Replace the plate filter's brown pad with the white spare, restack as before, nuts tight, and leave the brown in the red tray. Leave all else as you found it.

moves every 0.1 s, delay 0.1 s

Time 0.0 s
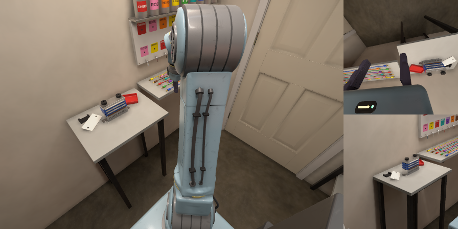C544 R507602391500600500429500430072e515524314

hold
B505500500
B516500500
B527500500
B529500500
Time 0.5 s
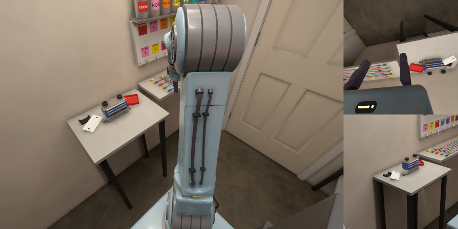C544 R507602391500600500429500430072e515524314

B520500500
hold
hold
hold
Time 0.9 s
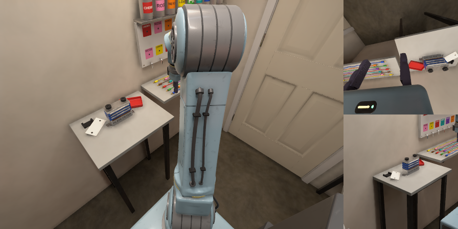C544 R507602391500600500429500430072e515524314

hold
hold
R493501502500511500466
R485503505500524500500
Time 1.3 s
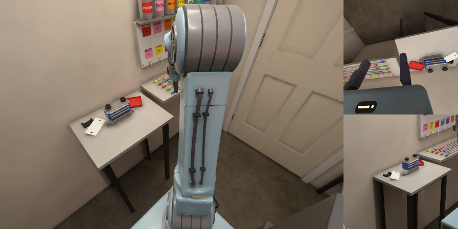C544 R505602392500600500424500435069e515524315

R479504508500534500500
R476505509500540500500
R474505509500542500500
R474505509500543500500
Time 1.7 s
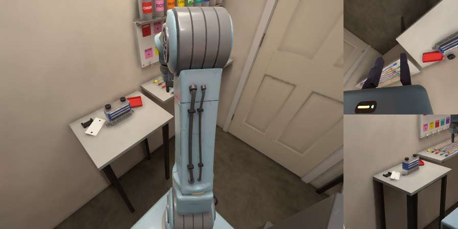C544 R495604395500600500401500486038e511526319

R474505508500543500500
R473506509500544500500
R473505510500544500500
R473505509500545500500
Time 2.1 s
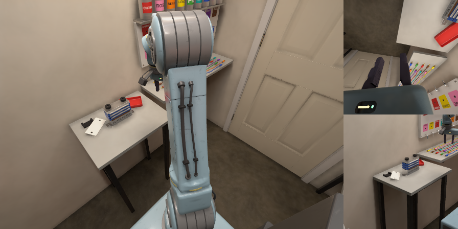C544 R483606399501600500413500550038e504529324

R473505509500545501500
R473506509500545501500
R473506510500545500500
R471506510500547500500
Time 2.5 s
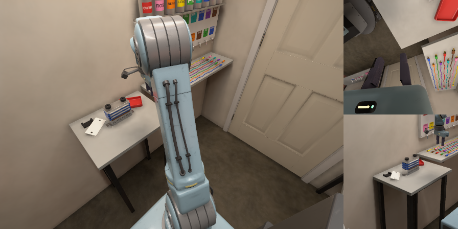C544 R471609403500600500466500594038e495532329

R471506510500548500500
R471506510500548500500e478512510
R471505510500548500500e478512510
R471505510500549500500
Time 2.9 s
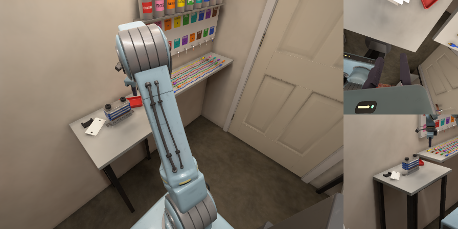C544 R458611407500600500537500593038e485538333

R469506511500550500500
R469507511500550500500
R470506511501551500500
R471506509501548500500
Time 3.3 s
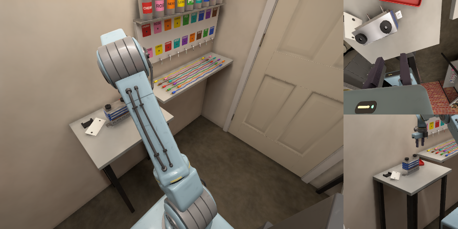C544 R444614412501600500592500540038e471546337

R478505507500537500500
R485503506500526501500e481514501
R493501503501513501500
hold
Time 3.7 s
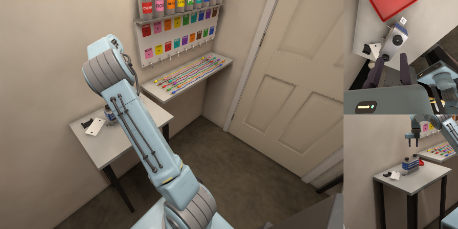C544 R437615414500600500600500500038e463552338

hold
hold
R502510501e495504500
R505521502e489509500
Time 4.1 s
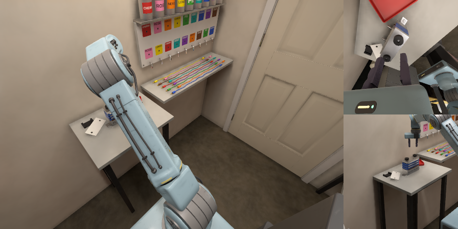C544 R437617414500600500600500500038e462552337

R507531502e485513500
R508534502500501500500e483515501
R505530501e483515501
R501522501e485513500
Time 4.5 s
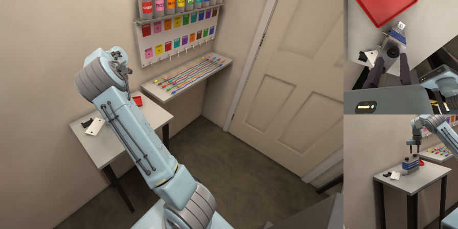C544 R440630415500600500600500499038e456558337

R499512500e489510499
R497504500e492506498
hold
R499500500
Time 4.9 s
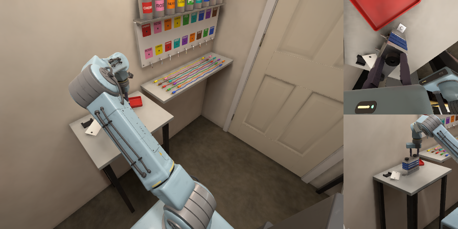C544 R439634415500600500600500499038e452561337

hold
hold
R500500500500500500462
hold
hold
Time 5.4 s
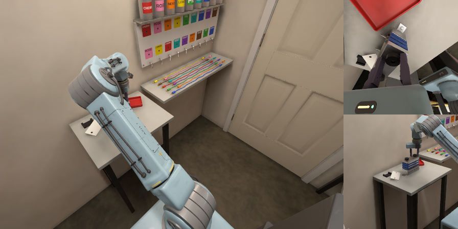C544 R439634415500600500600500499030e452561337

hold
hold
hold
R501500500500496499500
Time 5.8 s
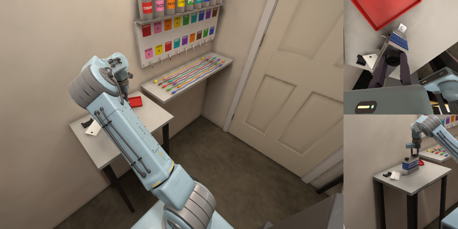C544 R439634415500600500600500499029e452561337

R500500502500477499500
R498500505500456499500
R497500505500446500500
R496500505500445500500
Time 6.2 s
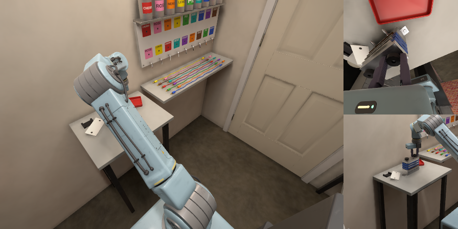C544 R438634417500600500586500552028e457560340

R495500504500445500500
R494500503500445500500
R493500502500445500500
R493500500500445500500
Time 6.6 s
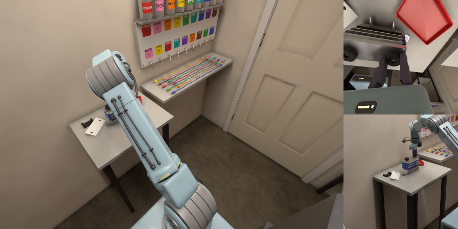C544 R436634418500600500519500598028e462559345

R493500499500445500500
R493500498500445500500
R493500496500446500500
R494500495500445500500
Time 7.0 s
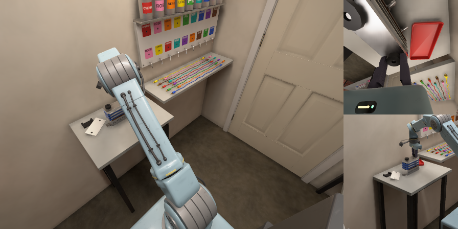C544 R433634418501600500440500580028e467558348

R495500494500445500500
R496500493500446500500
R497500493500445500500
R498500493499445500500
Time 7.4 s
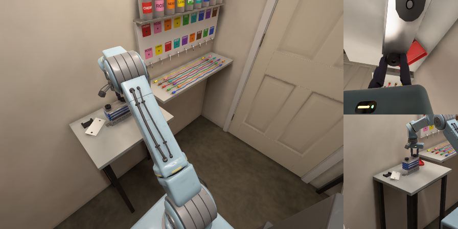C544 R432634415500600500400500509028e472556349

R500500493499445500500
R501500493500446500500
R502500494500445500500
R503500494500445500500
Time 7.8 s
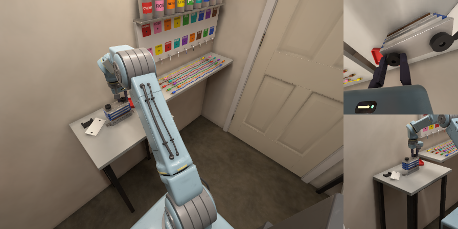C544 R433634412501600500426501433029e478554351

R504500496500445500500
R504500497500445500500e519499508
R504499498500446500500e518501508
R504499499499447501500
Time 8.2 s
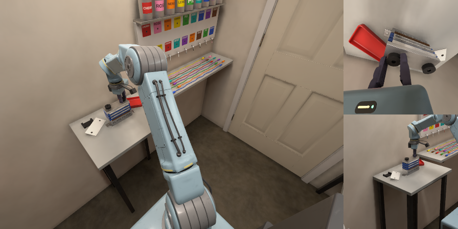C544 R435633411501600501499501400028e486553354

R504499500499447501500
R504499501499447501500
R503499502499447500500
R502499503499447500500
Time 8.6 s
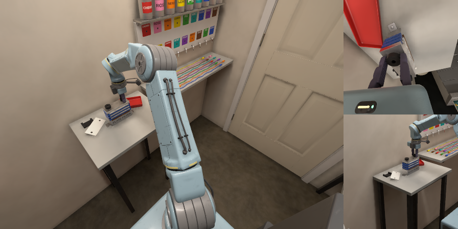C544 R438633412501600501571500430028e492554357

R501499504499449500500
R500499504499449500500e515511514
R498499504499449500500e522519521
R497499504499447500500e524527525
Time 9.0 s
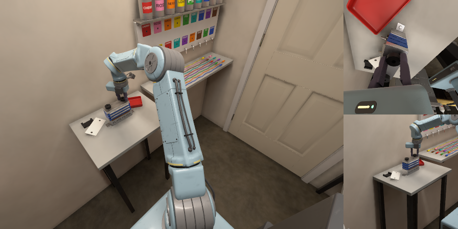C544 R439633415501600501600499501028e499559363

R497499503499458500500e518524520
R497499500499480501500
hold
hold
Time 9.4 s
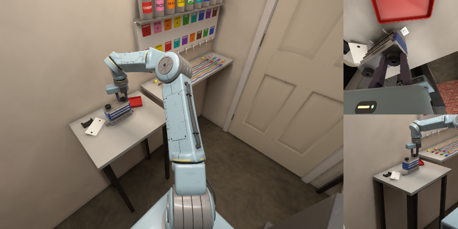C544 R439633416501600501592499538028e504565368

R498499498499501501510
hold
hold
R497500498499500500500
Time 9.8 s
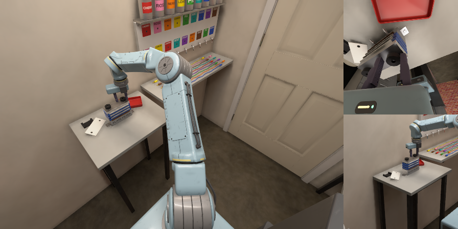C544 R439633416500600501592499538039e504565368

R498500498499502500500
R501500497499513500500
R503501496500526501500
R502502494500538501500e493485489
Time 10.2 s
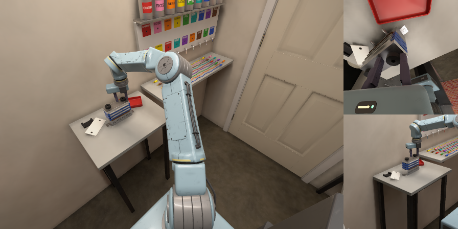C544 R440633416500600501598500519039e504564368

R502501493499545500500e487481484
R499499492500547500500e489486488
R498500493500548500500
R496500494500549500500
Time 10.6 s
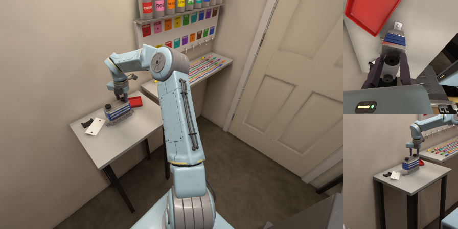C544 R440633413500600500587500451039e499558362

R494500494500550500500
R494500495500550500500
R493500496500550500500
R492500498500550499500
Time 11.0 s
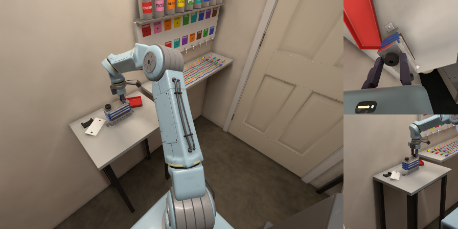C544 R437633410500600500530500405039e494555358

R492500500500552499500e487500496
R492500501500553500500
R493500503500554500500
R492500505500555500500
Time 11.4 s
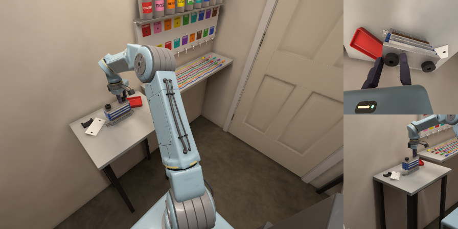C544 R433633411500600500452500412039e488555356

R493501506500555500500
R496500507500555500500
R497500508500555500500
R498500509500556500500
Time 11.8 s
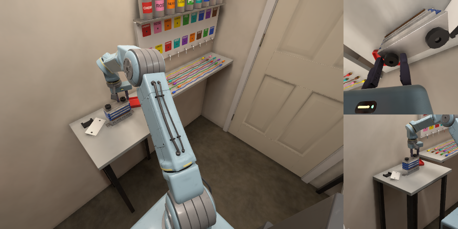C544 R431633414500600500403500478039e481556354

R500500509500556500500e489505499
R502500508500556500500e491504499
R504500508500555500500e491503498
R505500507500554500500
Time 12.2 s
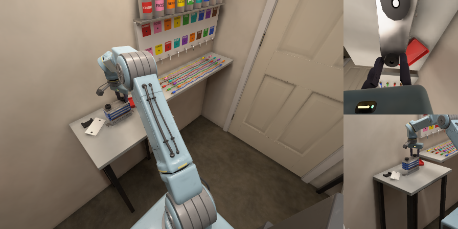C544 R432633417500600500419500559039e476557353

R507500505500555500500
R508500504500555500500
R508500502500555500500
R509500500499556500500
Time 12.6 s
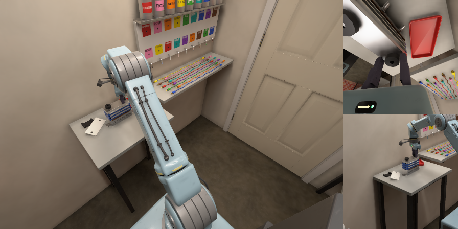C544 R435633419500600500490500600039e472557351

R509500498500556500500
R508500497500556500500
R507500495500554500500e493496491
R506500494500555500500
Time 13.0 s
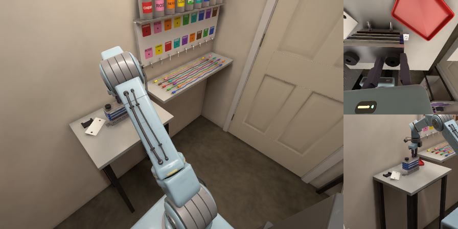C544 R438633418500600500568500573039e468556347

R505500493500555500500
R503500492500554500500
R501500494500542500500
R498500496500529500500e480506489
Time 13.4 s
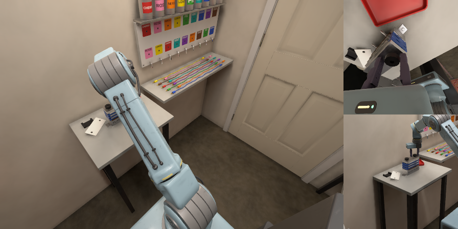C544 R440633415500600500600500505039e462555341

R497500498500520500500e473512487
R497500498500511499500
hold
hold
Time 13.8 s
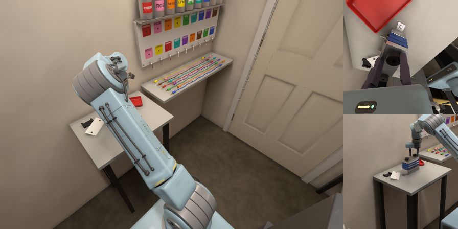C544 R439633414500600500599500486039e455559338

hold
R500500500500500500461
hold
hold
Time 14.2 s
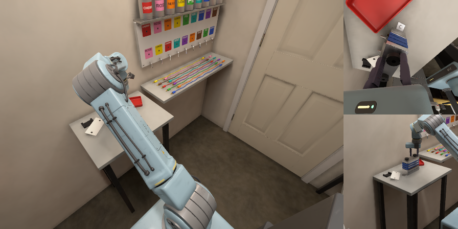C544 R439633414501600500599499486028e455559338

hold
hold
hold
R500500502500487500500
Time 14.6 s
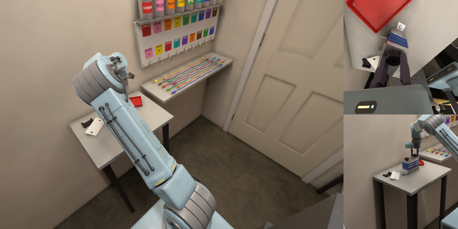C544 R439633414500600500599499486027e455559338

R500500505500464500500
R499500506500450501500
R498500507500446501500
R496500506500444501500
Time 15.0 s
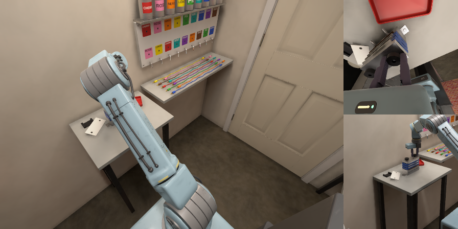C544 R438633416501600500586499551027e461557342

R495500505500444501500
R494500504500445501500
R493500503500445501500
R492500501500445501500
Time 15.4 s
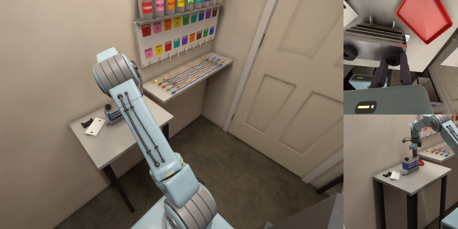C544 R436633418501600500518500598027e466557346

R492500500500445500500
R492500498500445500500
R492500497499444500500
R493500496499445500500
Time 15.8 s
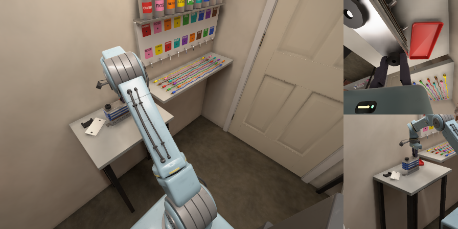C544 R433633418501600500438500578027e471557349

R494500494499445501500
R495500493499444501500
R497500493500444500500
R498500492500444500500
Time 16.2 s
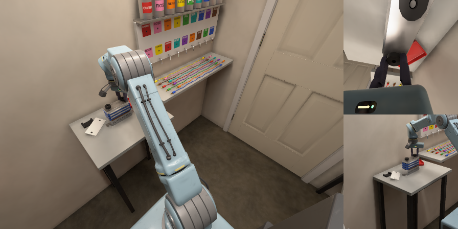C544 R432633415500600500400500506027e476555351

R500500492500444500500
R501500492500444500500e517497506
R503500493499445500500e517498506
R504500494499445500500e515498505
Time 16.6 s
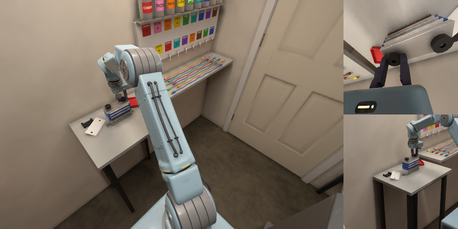C544 R433633413500600500430500429027e482554353

R505500495500445500500
R505500496500447500500
R506500498500447500500
R506500499500448500500
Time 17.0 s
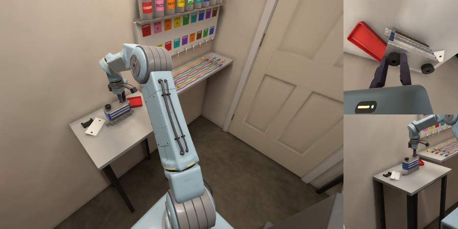C544 R436633412500600500504500400027e489554356

R506500500500448500500
R505500501500449500500
R505500503500450500500
R504500504500449500500
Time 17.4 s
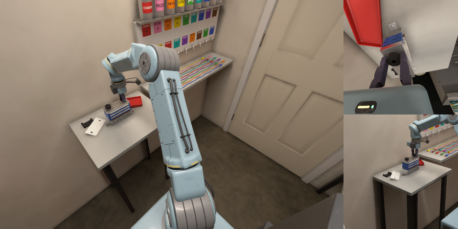C544 R438633413500600500574500433027e494555359

R503500504500450500500
R502500505500451500500e511509510
R501500505500451500500e511511511
R500500505499452500500e515517516
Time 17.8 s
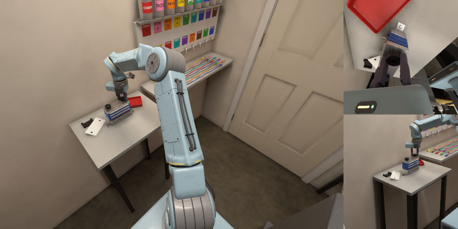C544 R439633415500600501600500501027e498559363

R499500504499460500500e517520518
R500500503500478500500e510513511
R500500501
hold
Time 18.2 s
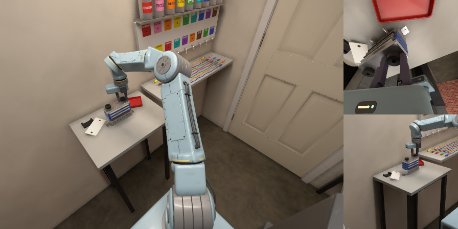C544 R439633416500600500593500538027e503564368

R500500500500500500500
hold
R500500500500500500511
hold
hold
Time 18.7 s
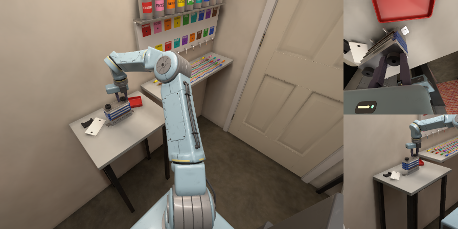C544 R439633416500600500593500538038e503564368

hold
R501500499500505500500
R503500498500516500500
R504500497500528500500
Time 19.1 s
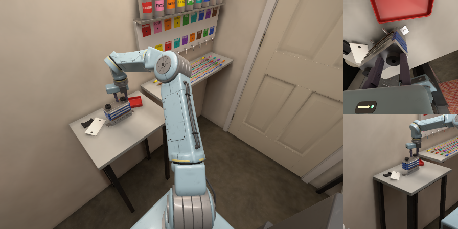C544 R440633416500600500596500527038e503563367

R502500495500539500500e489483486
R500500493500546500500e484481483
R498499492500548500500
R498501493500548500500
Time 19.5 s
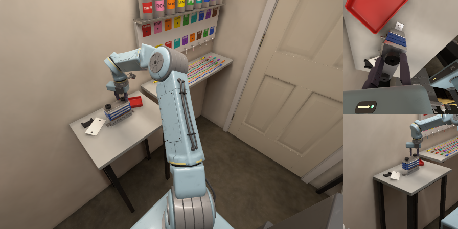C544 R440633413500600500593500463038e498557362

R495500494500550500500
R493499494500550500500
R494500496500550500500
R493500497500550500500
